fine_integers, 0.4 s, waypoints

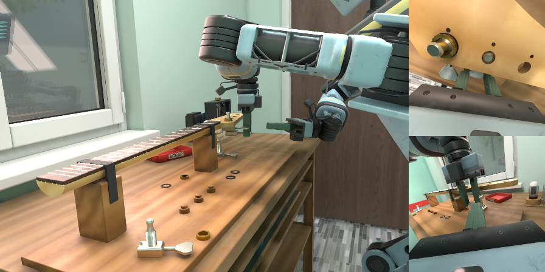R 444 -7 105, 71 69 12, 70 -72 1, 0. L 491 68 96, 2 1 -100, 37 -93 0, 31. Base. Camera 8 975 286, 57 -80 -19, -82 -58 -5
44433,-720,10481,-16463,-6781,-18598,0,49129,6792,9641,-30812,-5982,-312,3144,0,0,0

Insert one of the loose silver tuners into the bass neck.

44465,-735,10478,-16533,-6761,-18512,0,49292,6908,9841,-30683,-5826,-1678,0,13,-6,1
